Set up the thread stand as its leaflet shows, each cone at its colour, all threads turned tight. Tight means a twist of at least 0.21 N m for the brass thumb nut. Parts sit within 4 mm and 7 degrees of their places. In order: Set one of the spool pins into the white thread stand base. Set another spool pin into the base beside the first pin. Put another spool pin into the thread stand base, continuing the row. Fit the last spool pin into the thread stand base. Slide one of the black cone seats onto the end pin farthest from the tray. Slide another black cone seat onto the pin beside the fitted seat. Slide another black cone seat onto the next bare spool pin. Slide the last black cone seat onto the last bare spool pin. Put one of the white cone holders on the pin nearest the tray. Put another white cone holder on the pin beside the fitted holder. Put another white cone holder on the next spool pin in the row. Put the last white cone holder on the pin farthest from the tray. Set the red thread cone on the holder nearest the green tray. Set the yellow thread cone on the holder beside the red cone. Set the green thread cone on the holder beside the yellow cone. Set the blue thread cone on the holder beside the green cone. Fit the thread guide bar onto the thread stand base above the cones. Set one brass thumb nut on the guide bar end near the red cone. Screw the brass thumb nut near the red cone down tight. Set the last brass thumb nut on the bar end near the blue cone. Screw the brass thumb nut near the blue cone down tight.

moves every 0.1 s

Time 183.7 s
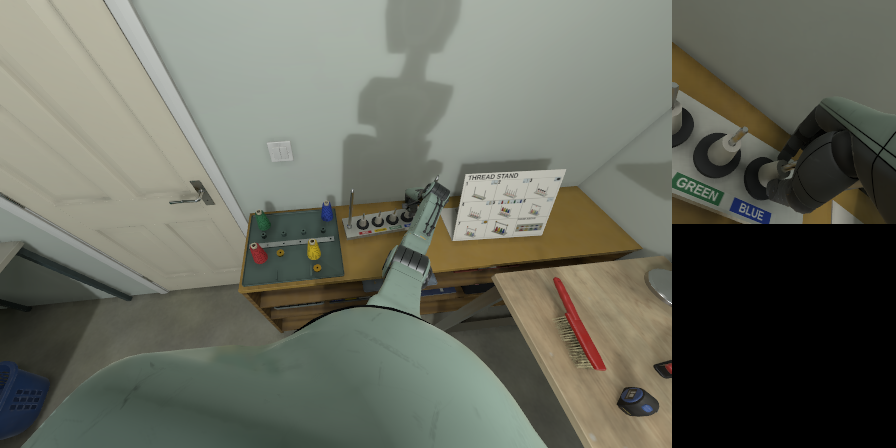C553 R581697418510600499493501600013t519533649i521577650m508554576r487551567e541629314 E524554

R500481500t500494500i499507500m500499503r500499503
R500471500t500492500i499510500m500498505r500499506
R498464499t500490500i499511500m500499509r500500508
R489468493t500489500i499511500m500501506r500499507
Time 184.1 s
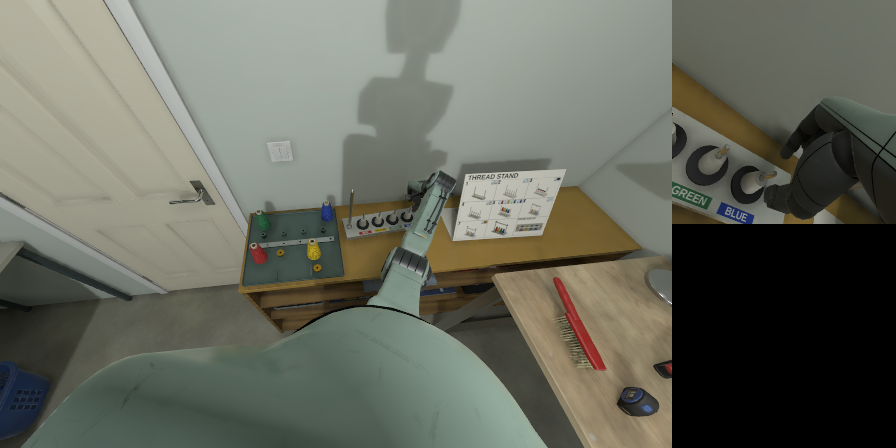C553 R580683417510600500493501600027t519524649i519588650m508552583r487550574e540631313 E524554

R478476486500499500500t500490500i500510500m500500507r500499506
R468484481500499501500m500499504
R462488477499499501500m500499504r500499503
R458493474499498501500m500500502
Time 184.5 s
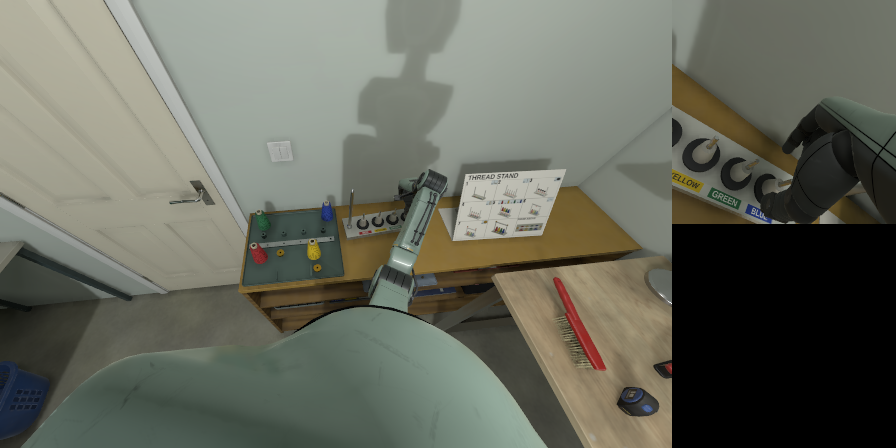C553 R566676408510600500491500600039t519516649i520596650m508552589r487548579e532641306 E524554

R456495473r500500501
R454497472499499502500
R454498472499498502500
R454499473
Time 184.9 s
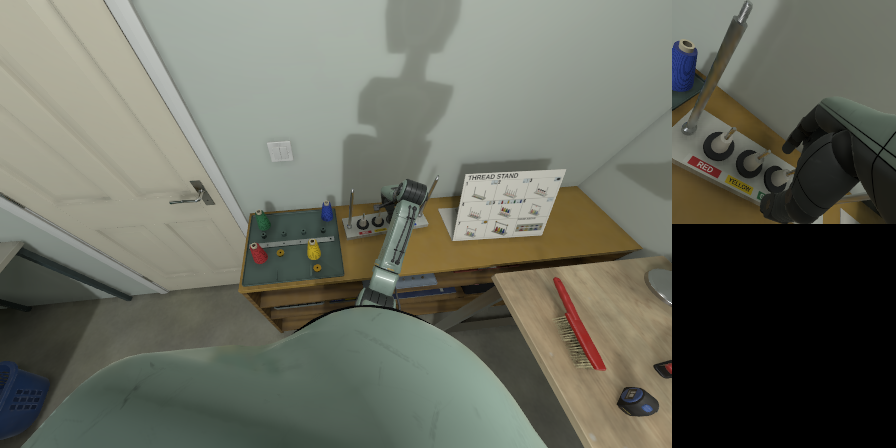C553 R546674396508600501489500599039t519515649i520596650m508552589r487548580e522651294 E524554

R453499473499498502500
R453499473
R453499474499498502500
R452499477
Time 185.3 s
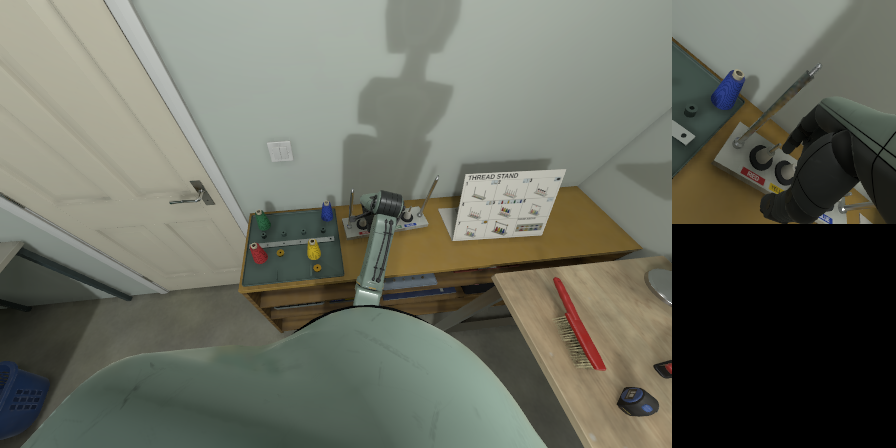C553 R525673384507600501487500599039t519515649i520596650m508552589r487548580e513658283 E524554

R450499479499498501500
R449499483499498501500
R448499486499498502500
R448499489499498502500
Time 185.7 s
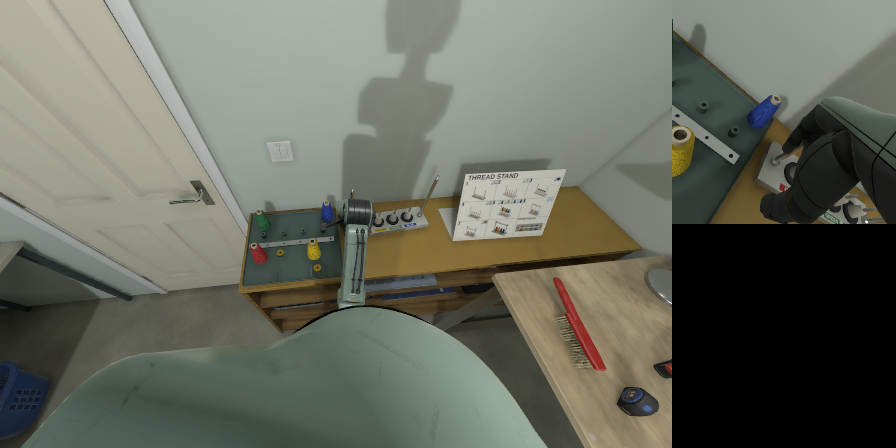C553 R502673377505600501484500599039t519515649i520596650m508552589r487548580e505661276 E524554

R448498491499498502500
R448498492499498502500
R447498492500497502500
R447499493
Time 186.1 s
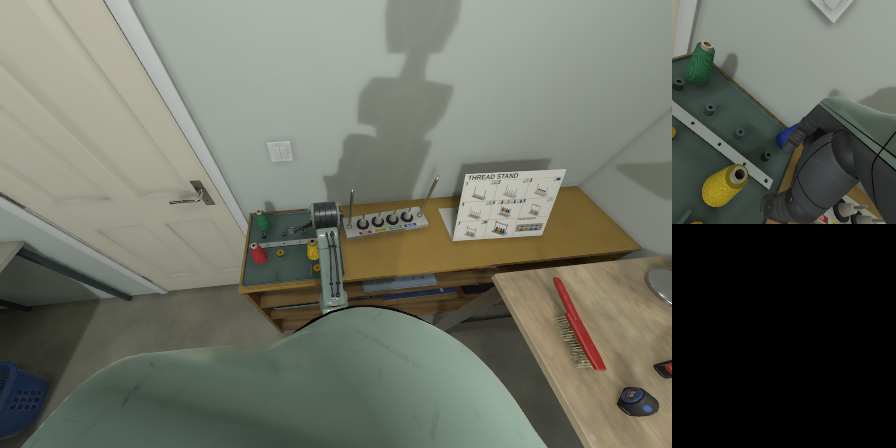C553 R478672373503600500481500598039t519515649i520596650m508552589r487548580e499662274 E524554

R448499493500498501500
R448498493499498502500
R448498493499498502500
R448499493
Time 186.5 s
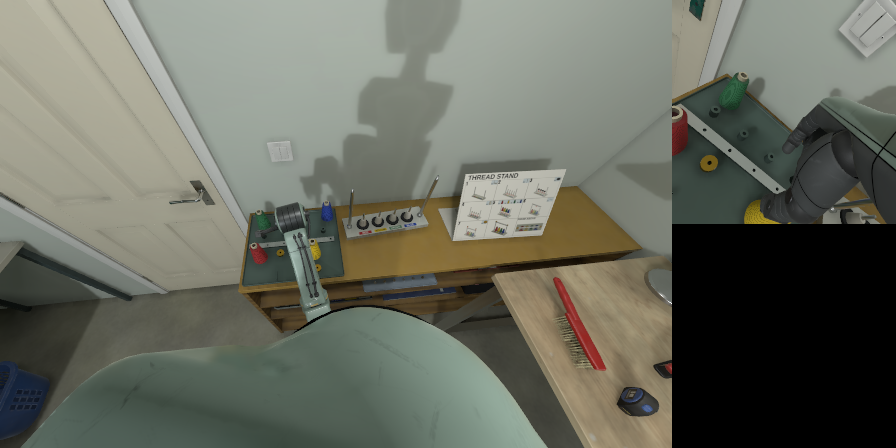C553 R455671370502600500479501598039t519515649i520596650m508552589r487548580e492661275 E524554

R447499493500498501500
R447500493500498502500
R448501494
R452504494500499501500
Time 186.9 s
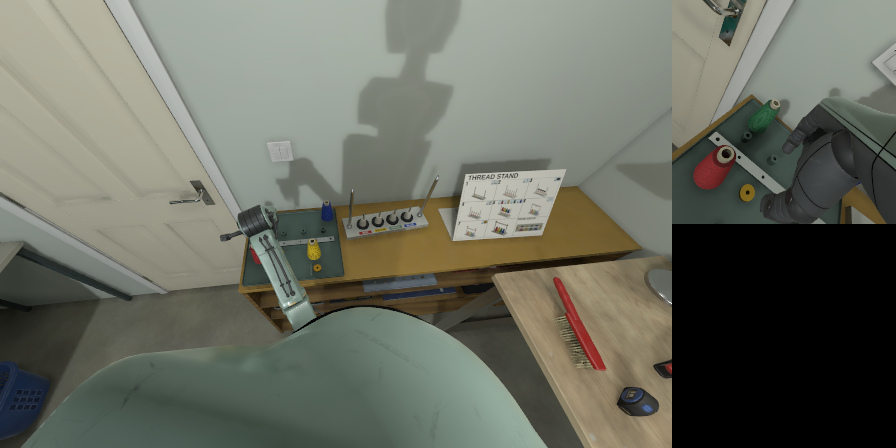C553 R431672367501600500477501597039t519515649i520596650m508552589r487548580e483659277 E524554

R457507494
R465511495
R474515497
R486516498
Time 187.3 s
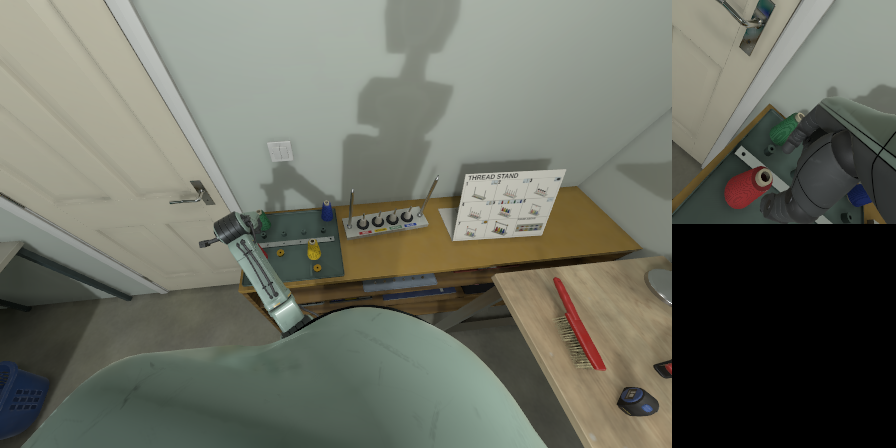C553 R417677365501600499476501597039t519515649i520596650m508552589r487548580e477657278 E524554

R496514499
R500509499
R501503500
hold
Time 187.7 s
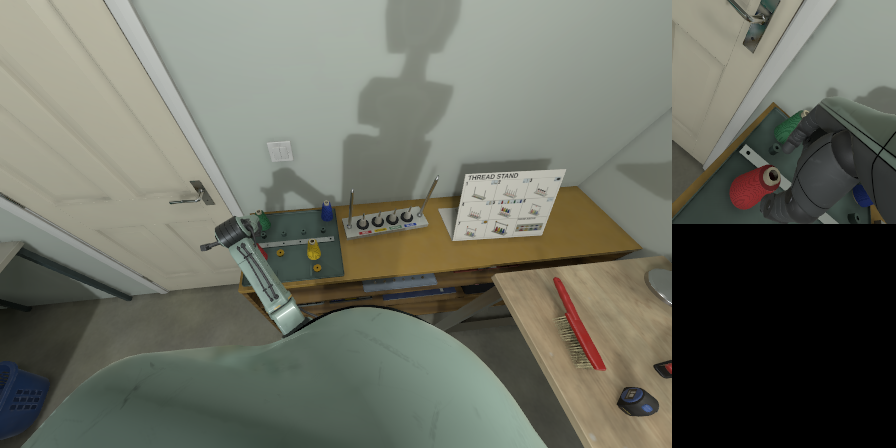C553 R417680365501600499476501597039t519515649i520596650m508552589r487548580e478658276 E524554

hold
R500509500501499501500t500501500i500499500
R501518500t500505500i500496500
R501521499i500495500
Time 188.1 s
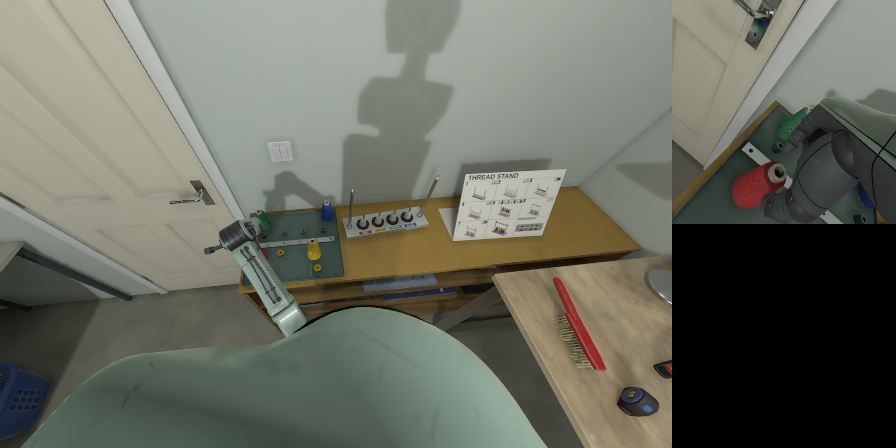C553 R417686365500600500475500597036t519518649i520594650m508552589r487548580e479659275 E524554

R500518500t500505500i500495500
R500513500t500504500i500494500
R500508500t500504500i500494500
R500504499t500504500i500494500
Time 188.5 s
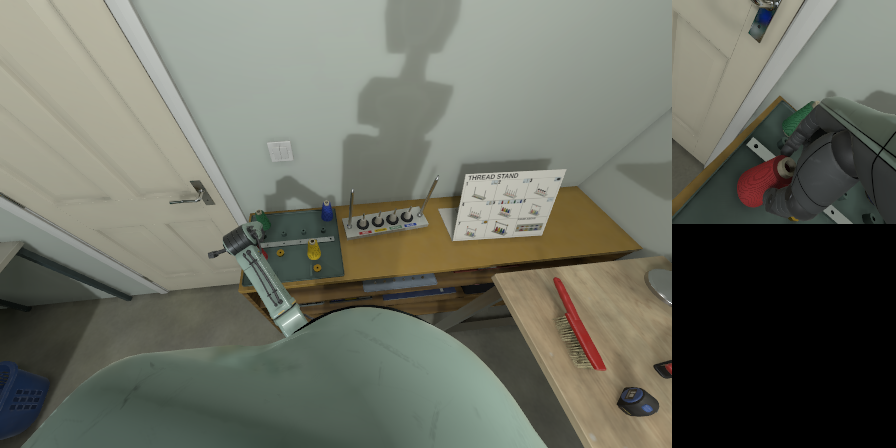C553 R417691365500600500475500597028t519523649i520587650m508552589r487548580e481659273 E524554

R500502499t500504500i500494500
Rt500504500i500493500
Rt500504500i500493500
Rt500505500i501493500
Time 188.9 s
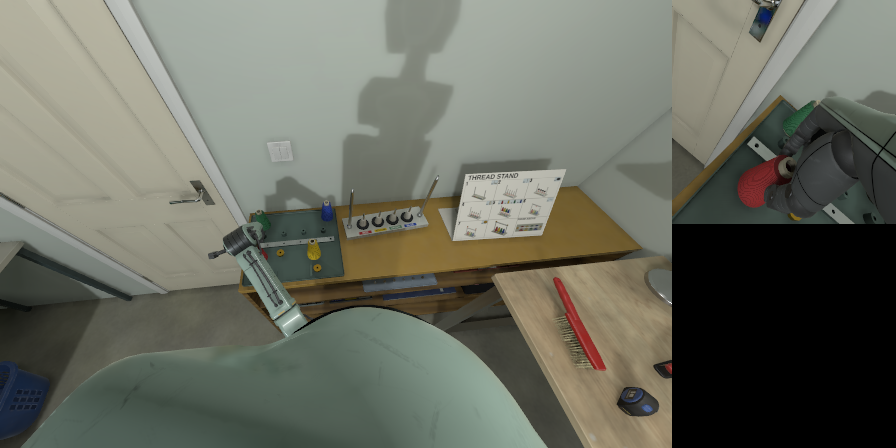C553 R417691365500600500475500597021t519526649i520581651m508552589r487548580e481660273 E524554

Rt501503499i501495499
Rt501509498i502490497m500500498r500500498
Rt501514497i502485496m500500496r500500496
R500496500t501517497i502485496
R500492500i502484496m500500496r500500496
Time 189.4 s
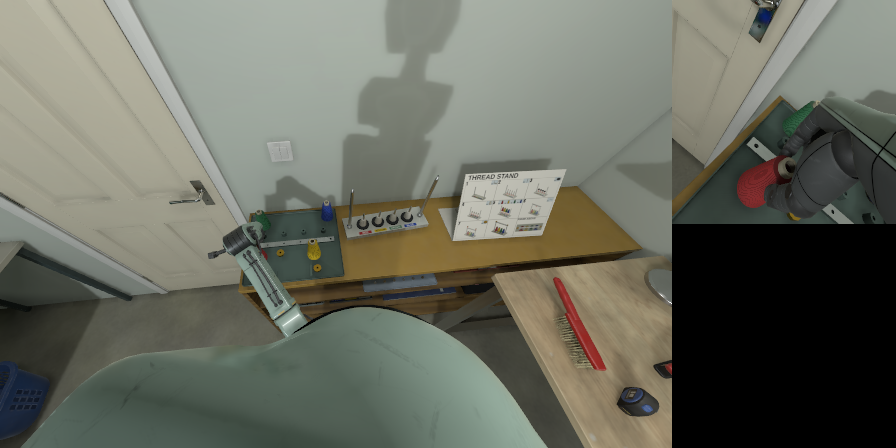C553 R417690365500600500475500597019t520527649i521579650m508552586r487548576e481660273 E524554

R500488500m500500496r500500497
R501485500m500500496r500500497
R500484500m500500496r500500497
R500485500
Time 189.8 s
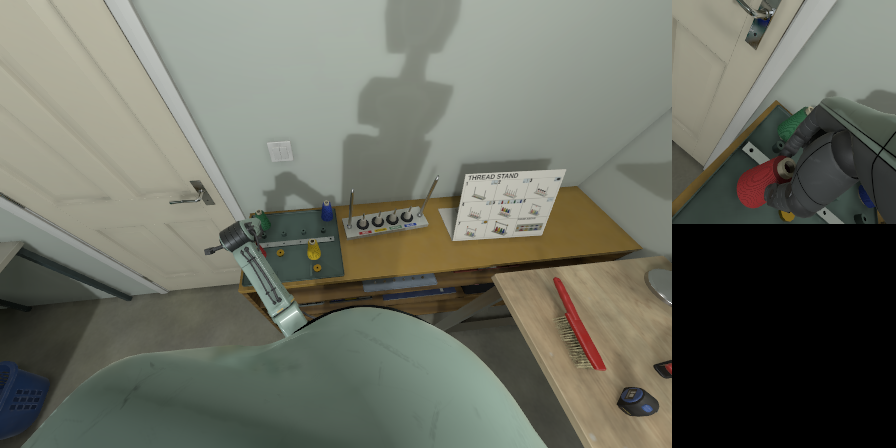C553 R417684365500600500475499597019t520527649i520579650m508552581r487548572e480659274 E524554

R500487500t501516496m500500496r500501497
R500490500
R500495500m500501497r500501497
R500498500
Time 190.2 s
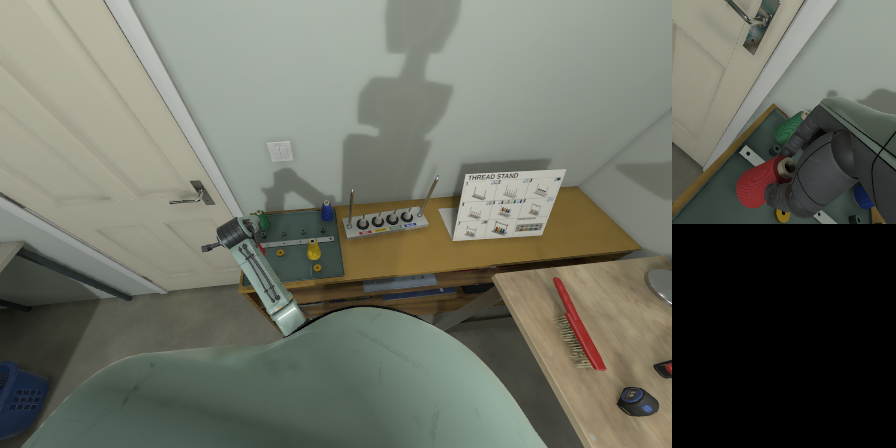C553 R417681365500600500475500597019t519528649i520579650m508553577r487550569e479658275 E524554

Rm500501498r500501498
hold
R502499500
R509495502r500502499
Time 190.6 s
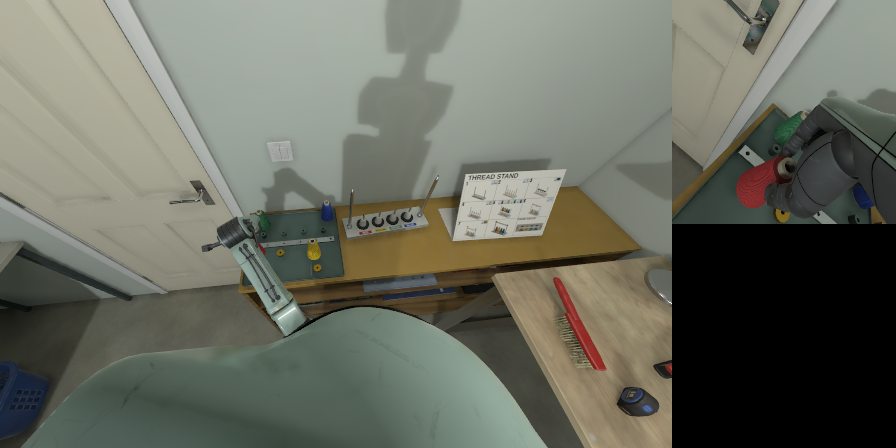C553 R418680365500600500475500597020t519528649i520579650m508554576r487550568e479658276 E524554

R518490504
R529484507
R537480509500501500500
R542477510
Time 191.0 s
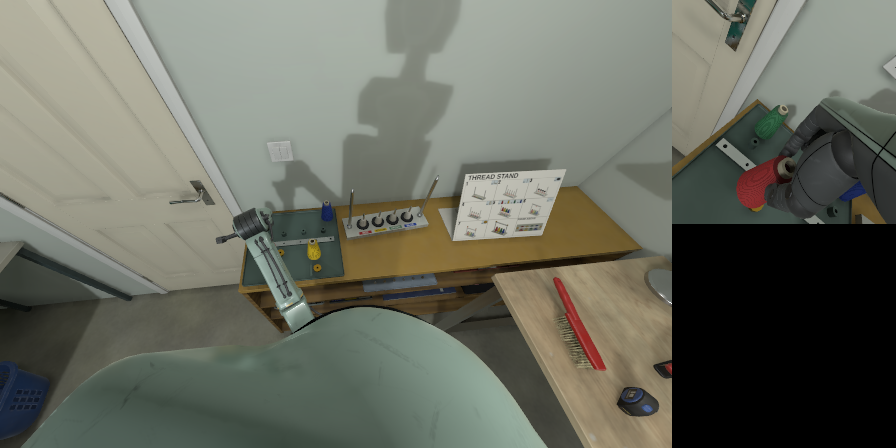C553 R431673369499600501476499597020t519528649i520579650m508554575r487552567e482659277 E524554

R545476511
R546476511
R546477511500501500500
R546479510
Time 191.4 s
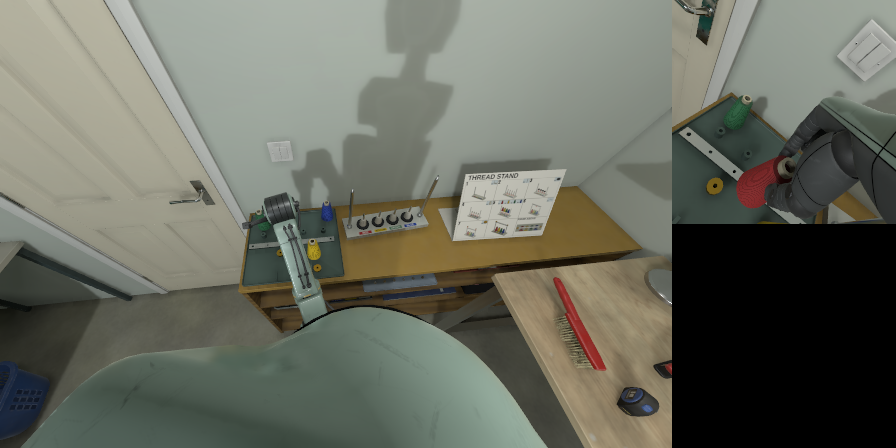C553 R452662373499600501477499597020t519528649i520579650m508554575r487552567e488658281 E524554

R547480509
R549483509500501499500
R550486508
R550488507
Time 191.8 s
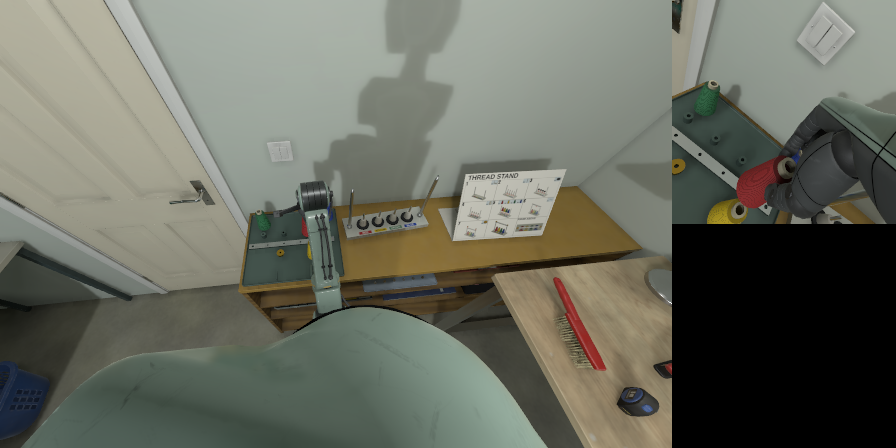C553 R474655377499600501478499597020t519528649i520579650m508554575r487552567e495657286 E524554

R551489507
R551490507500501499500
R551490508
R551491508
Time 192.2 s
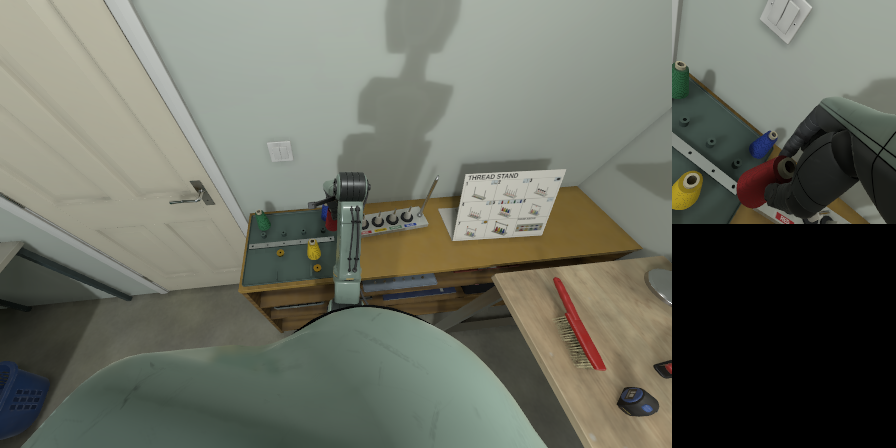C553 R497651381499600501478499598019t519528648i520579650m508554575r487552567e504655290 E524554

R550492510500501500500
R549494514
R548497518
R542501527500501499500
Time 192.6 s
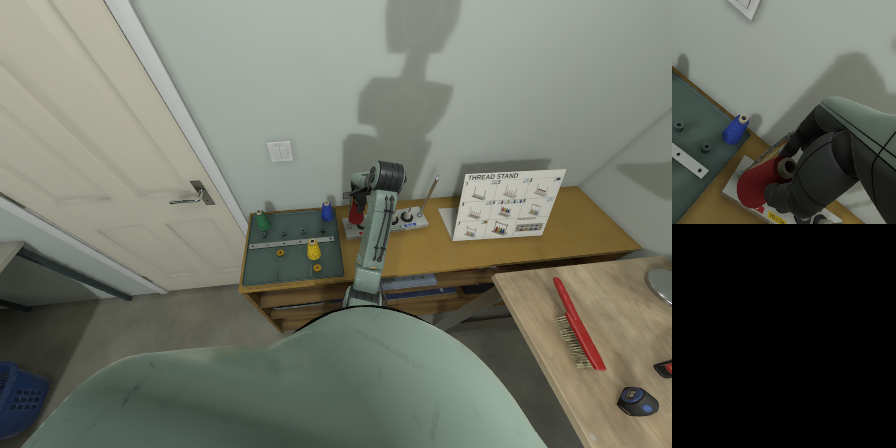C553 R519649388499600501479499598019t519528648i520579650m508554575r487552567e514651297 E524554

R533507535
R522513537
R512517535
R505519528
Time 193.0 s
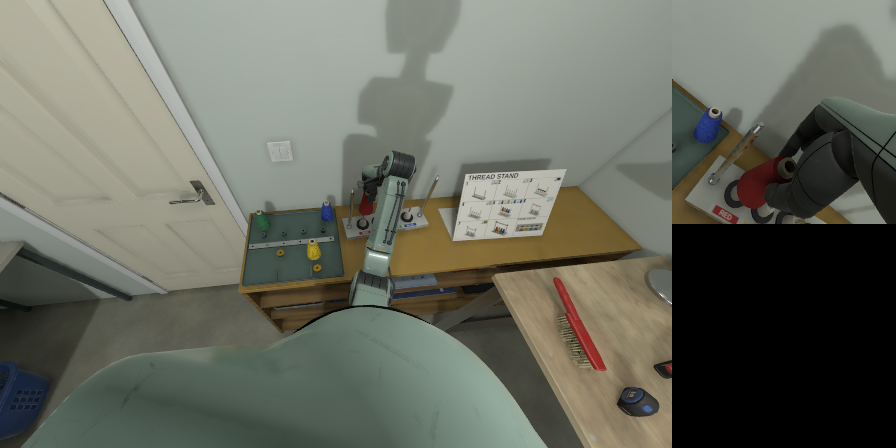C553 R527656403499600500480500598019t519528648i520579650m508554575r487552567e519645305 E524554

R501520519
R499518510
R498514503
R498508500t502516497
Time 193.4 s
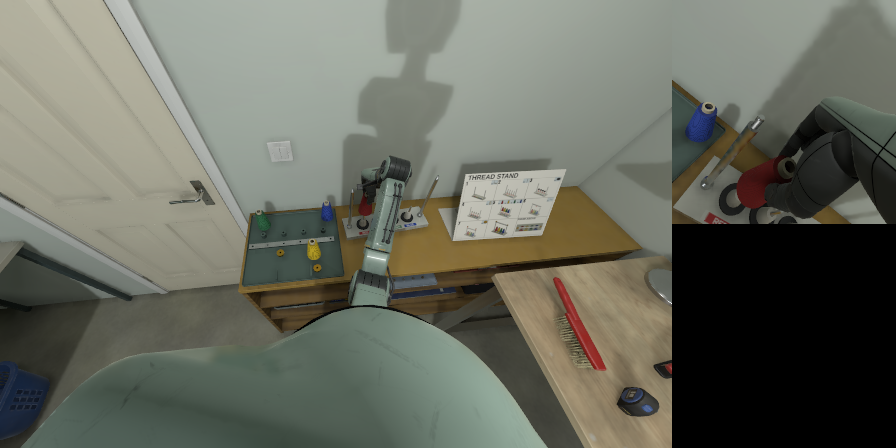C553 R528663407500600501480499598019t519528648i520579650m508554575r487552567e519645305 E524554

hold
hold
hold
R499502499
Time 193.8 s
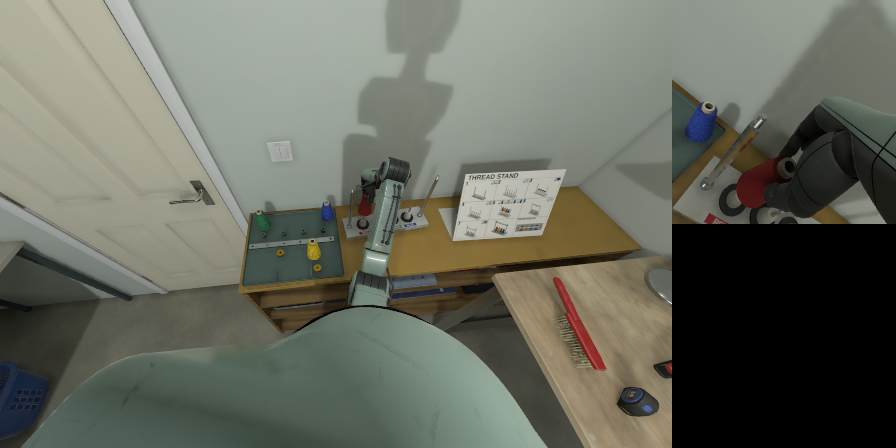C553 R528663407500600501480499598020t520528649i520579650m508554575r487552567e518646304 E524554

R498505499
R499506500500500501500
R500506500
R500510500
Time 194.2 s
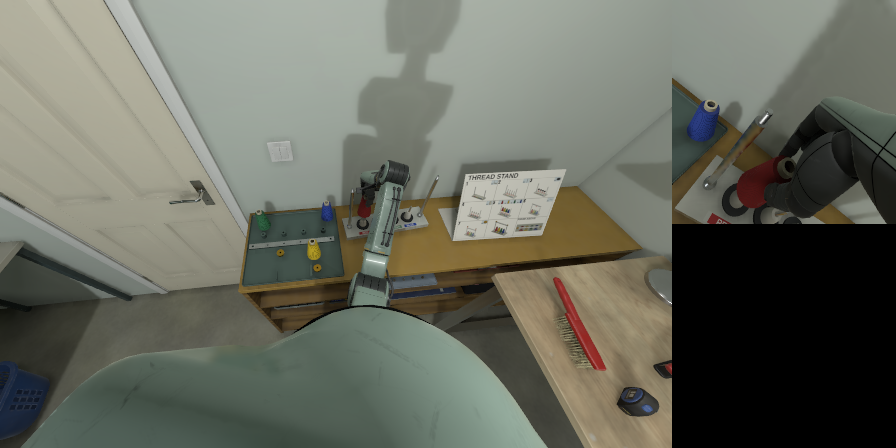C553 R527666407499600501480499598020t520528649i520579650m508554575r487552567e518646304 E524554

R500514500
R500520499
R501524499
R501525499
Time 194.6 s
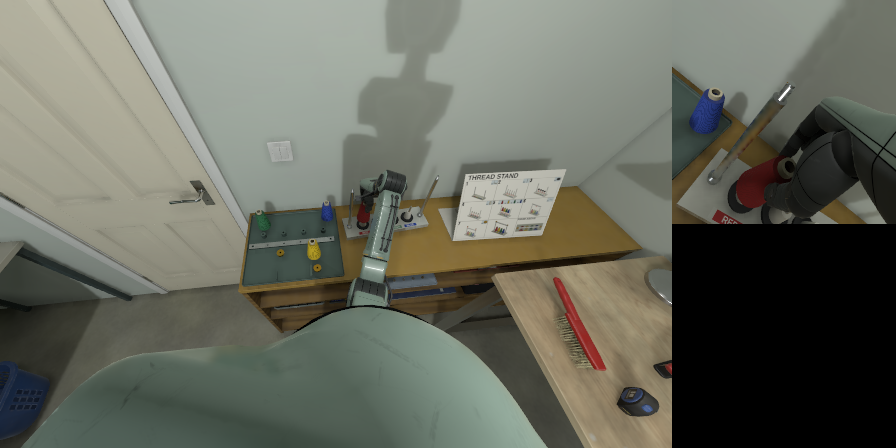C553 R527676407499600501480499598020t520528649i520579650m508554575r487552567e517648301 E524554

R501523500
R501518500
R500513499
R500508499
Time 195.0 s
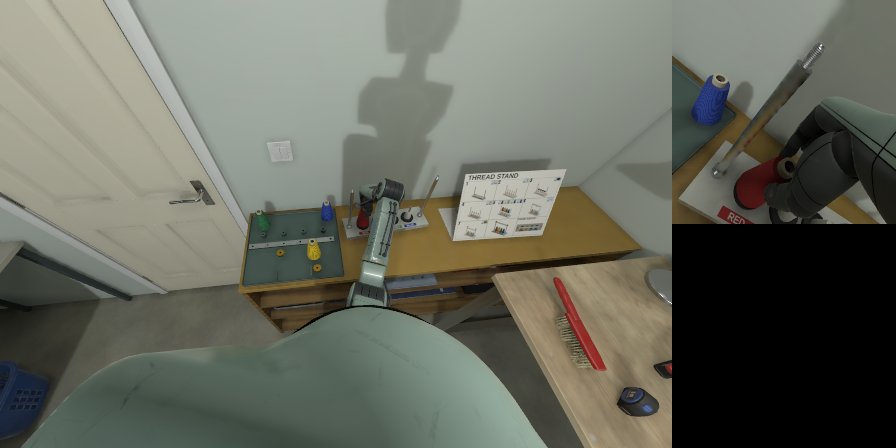C553 R527683407499600501480499598020t520528649i520579650m508554575r487552567e517650298 E524554

R500504500
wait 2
Rt501508498i501492498
Rt499500500i500499500
R500499500t500499500i500501500
R500498500
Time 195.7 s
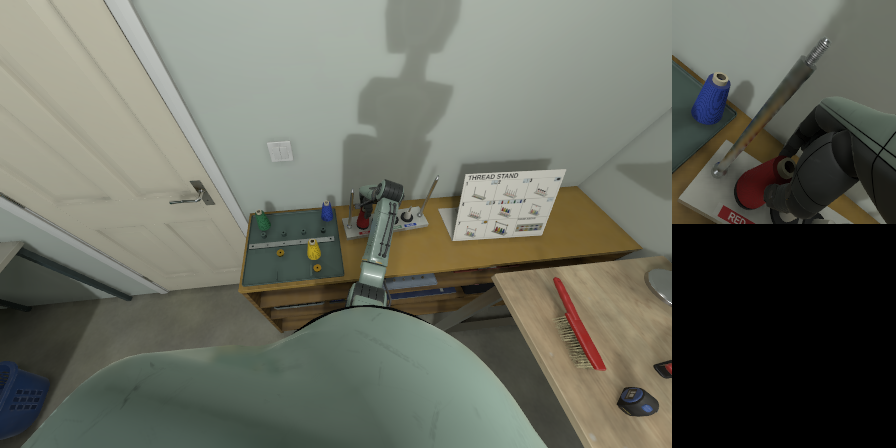C553 R527684407499600501480499598022t520526649i520580651m508554575r487552567e517650298 E524554

R500496500t500499500i500501500
R500494500i500501500
R500489500t500495500i499505500m500500501r500500501
R500482499t500493500i499510500m500499506r500498505
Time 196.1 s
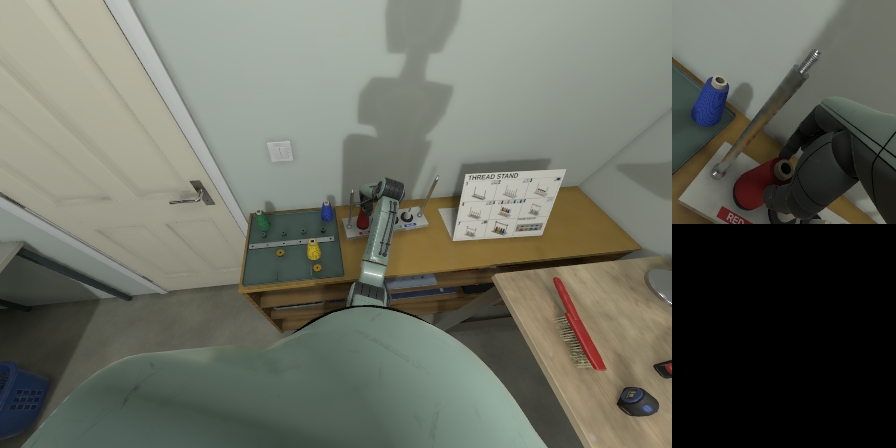C553 R527681407499600501480499598024t520525649i520582651m508554576r487552567e517650299 E524554

R501475496t500491500i500512500m500498509r500498506
R501472491t500492500i500511500m500499510r500499506
R501476479t500495500i500506499m500500507r500499506
R501482466t500499500m500501505r500499506
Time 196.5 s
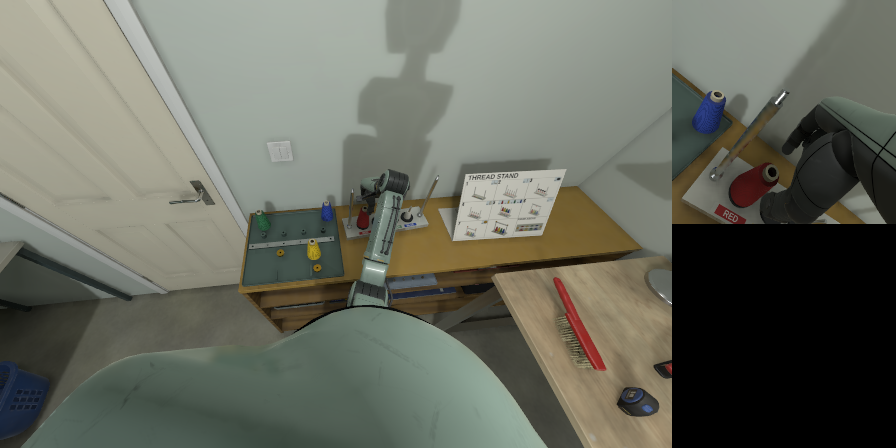C553 R528670402499600502480498598039t520515649i520596650m508552586r487550574e517650298 E524554

R497489457499499500500r500498505
R489494454
R477498460499499500500
R466501469
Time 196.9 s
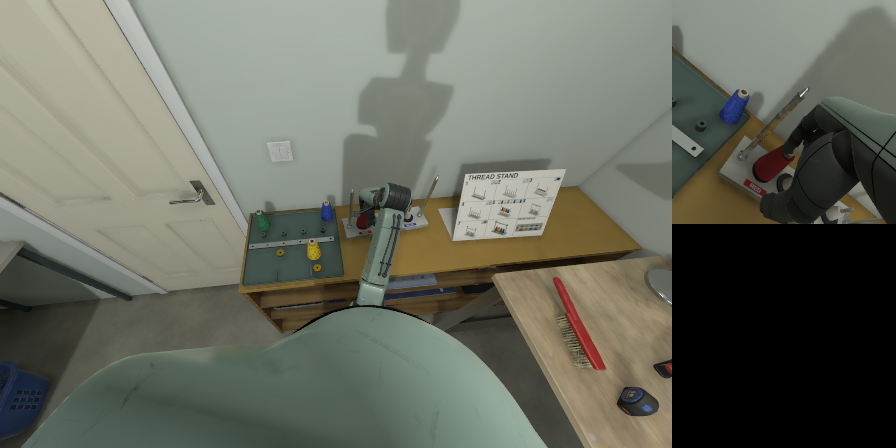C553 R523666384499600502479498598040t520516649i519596650m508553589r487548579e514657286 E524554

R458503477498498500500m500500501
R453503483
R450503487
R450505489
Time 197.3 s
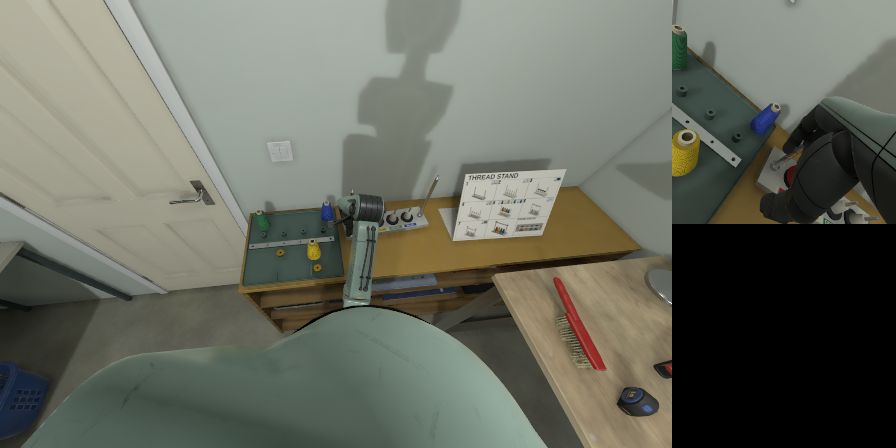C553 R503667375500600501478499597039t520516649i519596650m508553590r487548579e506660277 E524554

R451506490499499500500
R452507491
R457511493500499501500
R463514495
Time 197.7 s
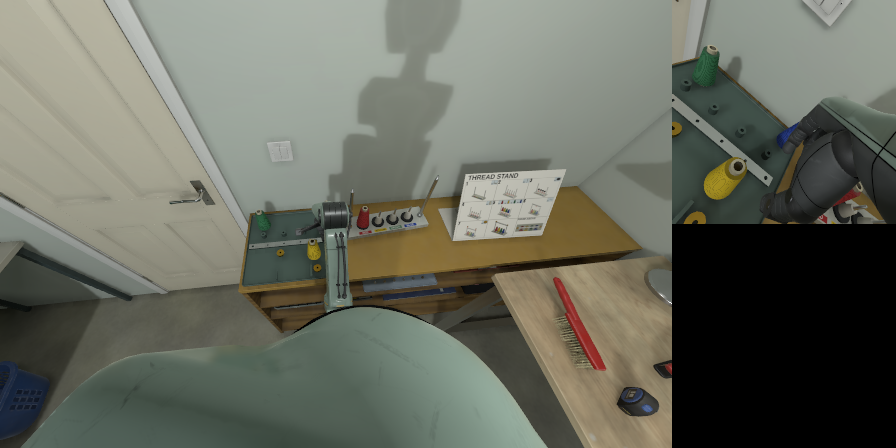C553 R482671371500600500477500597039t520516649i519596650m508553590r487548579e500662272 E524554

R473517496
R482519497
R492517499
R498513500
